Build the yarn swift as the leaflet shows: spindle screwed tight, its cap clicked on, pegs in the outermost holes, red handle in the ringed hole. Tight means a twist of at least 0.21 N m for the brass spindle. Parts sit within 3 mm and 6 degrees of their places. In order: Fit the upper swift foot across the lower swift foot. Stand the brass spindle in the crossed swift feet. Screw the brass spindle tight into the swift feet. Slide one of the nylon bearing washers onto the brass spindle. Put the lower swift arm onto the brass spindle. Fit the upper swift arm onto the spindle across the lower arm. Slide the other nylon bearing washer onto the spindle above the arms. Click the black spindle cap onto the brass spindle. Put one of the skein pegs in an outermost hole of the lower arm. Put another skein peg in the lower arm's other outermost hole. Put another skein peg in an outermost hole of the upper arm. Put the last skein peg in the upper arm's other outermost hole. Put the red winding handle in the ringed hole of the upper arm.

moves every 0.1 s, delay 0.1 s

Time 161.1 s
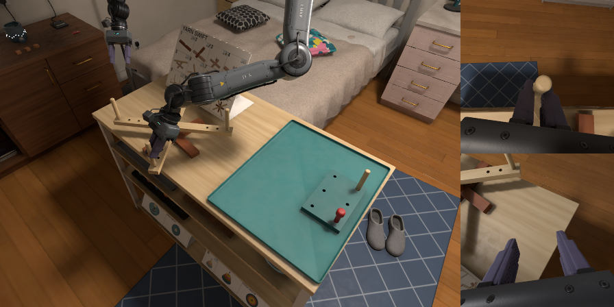C548 R379664531497579439400500505057e388558629 L434674405452578461437500577014e546612444

L500502500
L500502499
L500503500
L500504501
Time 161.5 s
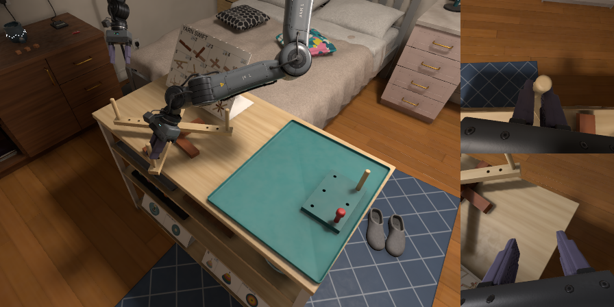C548 R379664531497579439400500505057e388558630 L434675405452578461437500577014e546613444

L500507500
L500508500
L500505500
hold
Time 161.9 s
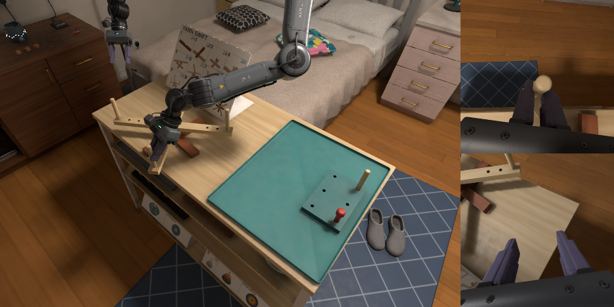C548 R379664531497579439400500505057e388558630 L434678406452578461437500577014e545613444

hold
L500500500500500500515
hold
hold
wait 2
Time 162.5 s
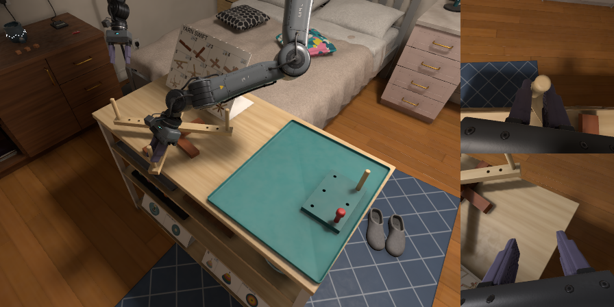C548 R379664531497579439400500505057e388558630 L434679406452578461437500577027e545613444

hold
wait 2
L506491504
L513483509
L521480510
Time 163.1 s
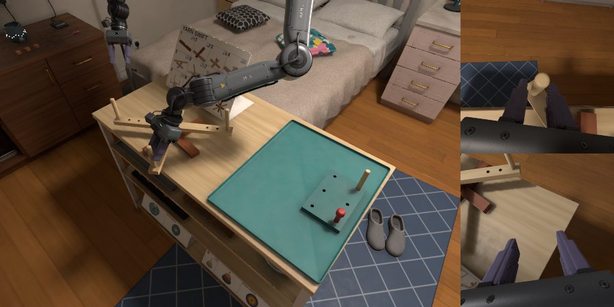C548 R379664531497579439400500505057e388558630 L435676407452578460437500577029e547613444

L528481509e531500501
L538489506e540498502
L548498502e546493501
L552504497500497500500
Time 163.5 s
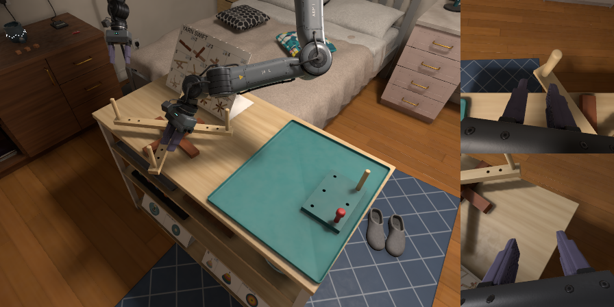C548 R379664531497579439400500505057e388558630 L450669410452578460437500577029e561612444

L552506495500493500500
L552507495500490500500
L552508494500488500500
L553508494500487500500
